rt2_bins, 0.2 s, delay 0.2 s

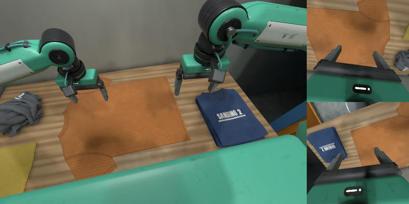R 377 -201 1177, -1 0 -100, 9 100 0, 102. L 470 154 1104, 0 0 -100, 9 100 0, 102. Base. Head -12 54. Camera 127 -15 1507, 57 -12 -82, -20 -98 0

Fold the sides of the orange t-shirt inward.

0 129 126 101 128 129 104 48 117 134 109 128 127 104 49 128 128 128 128 128
